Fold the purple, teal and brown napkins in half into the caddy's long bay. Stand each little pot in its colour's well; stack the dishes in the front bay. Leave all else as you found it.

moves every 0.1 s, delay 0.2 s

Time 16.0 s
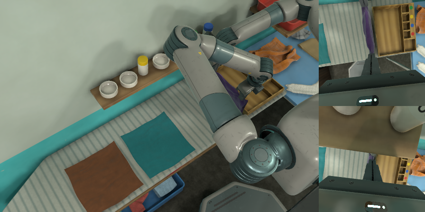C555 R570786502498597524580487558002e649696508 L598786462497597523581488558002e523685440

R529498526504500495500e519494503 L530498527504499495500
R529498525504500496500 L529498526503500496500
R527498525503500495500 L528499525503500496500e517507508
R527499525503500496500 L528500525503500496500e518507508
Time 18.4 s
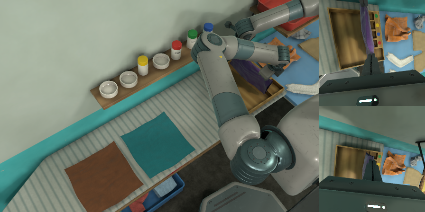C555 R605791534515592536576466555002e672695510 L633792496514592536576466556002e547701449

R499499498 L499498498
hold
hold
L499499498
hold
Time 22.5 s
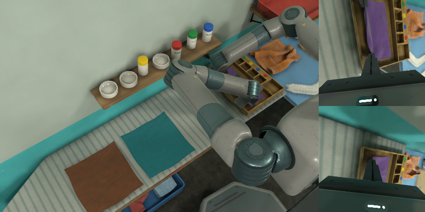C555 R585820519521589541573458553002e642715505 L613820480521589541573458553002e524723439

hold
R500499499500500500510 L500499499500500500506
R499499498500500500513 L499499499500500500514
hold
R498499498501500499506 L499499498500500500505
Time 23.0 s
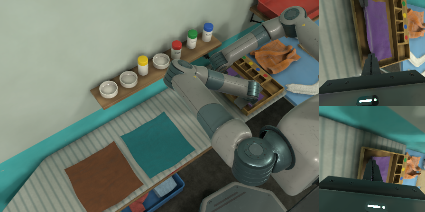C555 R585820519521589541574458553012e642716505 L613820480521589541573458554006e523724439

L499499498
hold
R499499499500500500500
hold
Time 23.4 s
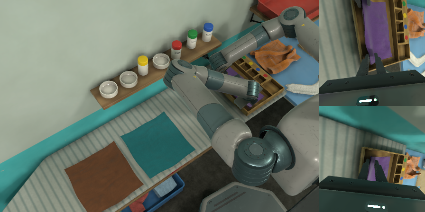C555 R584820519522588541573457553021e641716505 L613820480521589541573458554021e523724439

R500497498 L499498498
R500494498 L499495498
R499490496 L498490496
R498485495500500501500 L498486495500500501500
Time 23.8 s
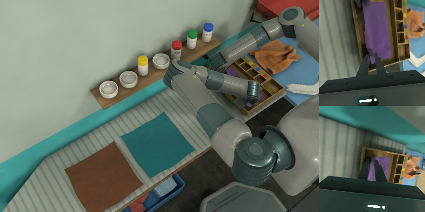C555 R584820518521589541573458553021e641716505 L613820479521589541573458554021e523724439

R496481492499500502500 L496481492499500501500
R494478490498500502503 L494478490499500502503
R490478486498500503500 L490478486498500503500
R486480481497500504504 L486481482497500504504e493474500
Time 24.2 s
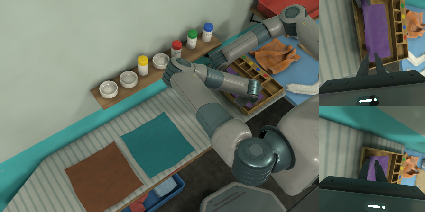C555 R583815517520589541574459553021e641714505 L612815478520589540574459554022e522721439

R480483475496500505500e492492498 L480483476496500505500
R474485469495500506504e490494497 L475486470495500507504
R469488465494500507500e485498495 L470488466494500508500
R467491464494500508503e486502495 L466491464493500508503
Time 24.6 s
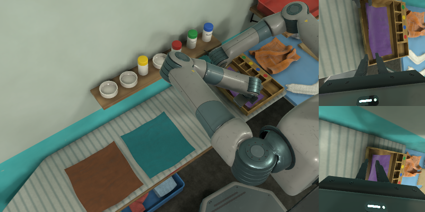C555 R578809511516591538575464555032e641710506 L607809472516591538575464555032e520713439

R466495467494500508500e485506494 L464495466494500508500
R466498470495500508500e486508494 L464497469494501508500
R467499473495501508500e484509493 L464499471495501508500
R468499474495501508504e484508493 L464499472495502508504
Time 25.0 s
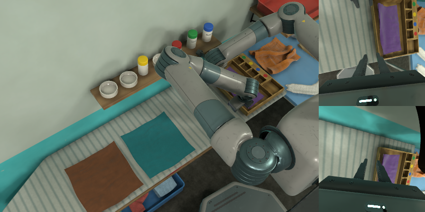C555 R568807501508594532578474557035e637710504 L596807462509594532578474557035e516706437

R468500475496502508500 L464501472495502508500
R469501476496503507500 L463501473495503507500
R469502477496504507500 L463502473495504507500
R469502478495504507504 L463503473496504507505
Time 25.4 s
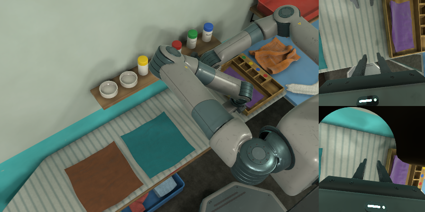C555 R557807493501596527581483557039e632712502 L584807453501596527581484556039e511701434

R471503479496505507500 L465504474496505507500
R473504481496505506500 L466504476496505506500
R477505483497505505500e486509491 L469504480496505505500e481499483
R480505486497504504503 L473504482497504504500e478506481
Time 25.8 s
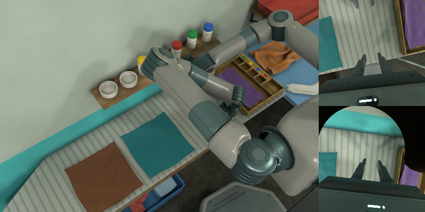C555 R547808486495597522584492553043e627716499 L572808445495597523585492553044e504699430

R483504489497503504500 L478505485497503504500e481509484
R487503491498503503500 L482504488498503503503e485508486
R491502493 L488503492e488506489
R495501496499501502500 L492501495499502502500e491508491
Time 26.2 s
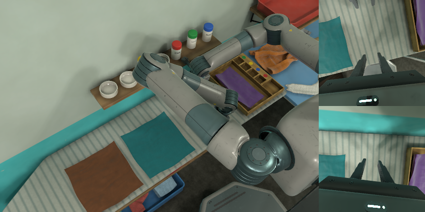C555 R540810482492598519587498549046e623718497 L564810440492598519587498549044e498700424

L496501496e493506494
R499499499
hold
hold
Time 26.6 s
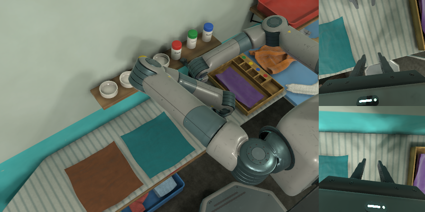C555 R538811481490598518588500548046e621720496 L561810438490598518588500547047e494702421

R501499499
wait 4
L501499500
R502499501 L502499501
hold
hold
hold
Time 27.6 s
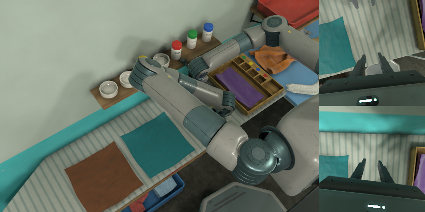C555 R538811481490598518588500548046e621720496 L561811438490598518588500547047e494702421

hold
B500501500
B498508503
B495521509
B491537515
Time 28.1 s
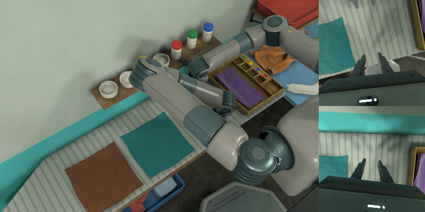C555 R538811481490598518588500548046e622720496 L561811438490598518588500547047e495702421

B488549519
B486557522
B485558523
B486553521
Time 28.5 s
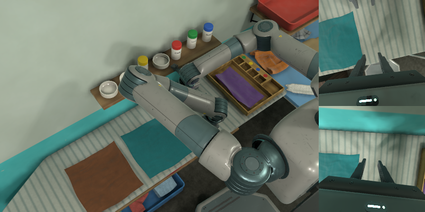C555 R525811469489598517586501551046e607720486 L549811427489598518586501550047e482702407

B489543518
B493530513
B496514506
L503500502
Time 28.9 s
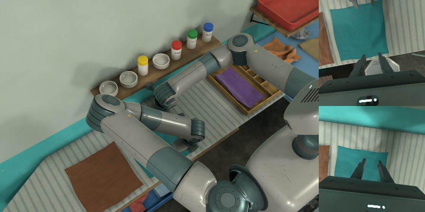C555 R501810445489598518582499557046e583720469 L527811404489598518583499556047e464702382

hold
hold
hold
hold
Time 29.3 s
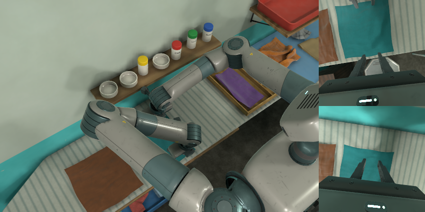C555 R498811442488598517582500557046e580720466 L525811402488598517583500556047e461702378

R500499498
hold
hold
R500500500 L500500500
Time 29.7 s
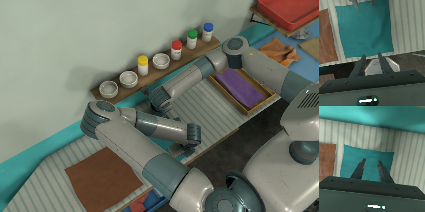C555 R498811441488598517582500557046e579720466 L524811401488598517583500556047e461702378

R498501500 L498501500
R495503500 L495503500
R492506502 L492506501
R489509503 L489510502e491513487
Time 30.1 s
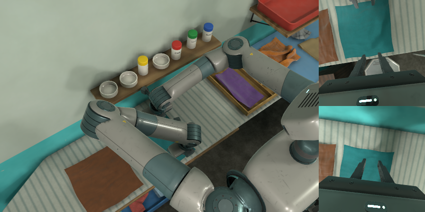C555 R498811442488598517582500557046e579720465 L524811402488598517583500556047e461702377

R487512504 L487513503e487520482
R487516503500501500500 L487516504e487522482
R489519503 L488518503e491519486
R492519503 L491519504
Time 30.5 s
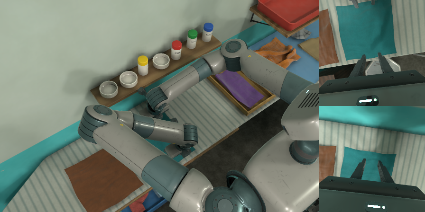C555 R494814443488598517582500557046e577722463 L521814402488598517583500556047e458705374

R495518503 L495519503
R498517503 L498517502e500519496
R499515502 L499515501e498521493
R500510501 L500511501e497519492
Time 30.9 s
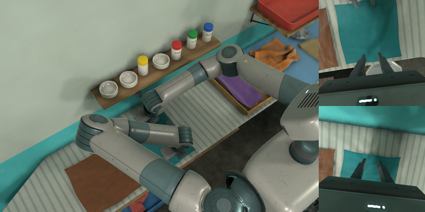C555 R491820444489598517582500557046e574726460 L518820404488598517583500556047e456711371

R500507500 L500507500e497516492
L501503500e498511494
hold
hold
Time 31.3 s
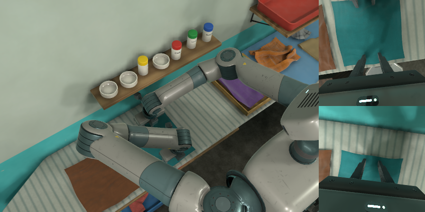C555 R490824444489598517582500557046e574729459 L517824404488598517583500556047e455717369

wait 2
R502500499 L501500500
R502501499 L501501500
R502503499 L501502499
R501503500 L501503499
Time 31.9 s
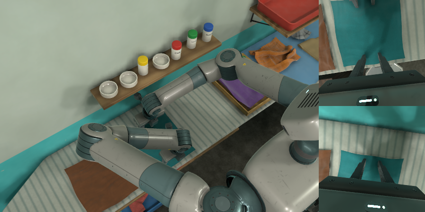C555 R490825444488598517582500557046e574729459 L517825404488598517583500556047e455719368

R501503500 L501503499
R501503500 L501503500
L501504500500500500497
R501502500 L501503500500500500509
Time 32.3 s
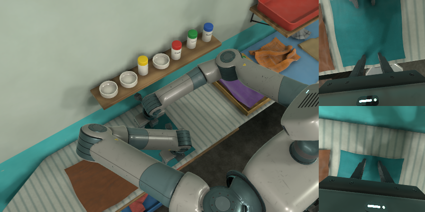C555 R490825444488598517582500557046e574730459 L517825404488598517583500556047e455719368

hold
R501502500500500500495 L501502499500500500497
hold
R501501500 L501502499500500500497
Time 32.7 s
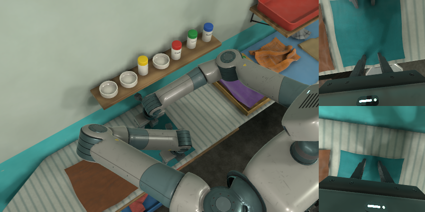C555 R490825444488598517582500557046e574730459 L517825404488598518583500556045e455720368

hold
R501501500500500500494 L501502499499500500497
hold
L501502499500500500497
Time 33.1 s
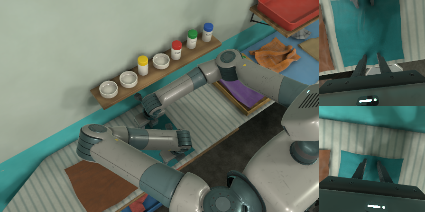C555 R490825444488598517582500557041e574730459 L517825404488598518583500556039e455720368

hold
R501502500500500500495 L500502499500500500497
hold
R501501500500500501495 L501502499500499500494
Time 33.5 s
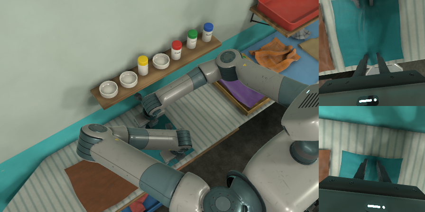C555 R490825444488598517582500557036e574730459 L517825404488598518583500556034e455720368

hold
R501502500501500500494 L501502499500500500495
hold
R501501500500500500495 L501502499499500500494
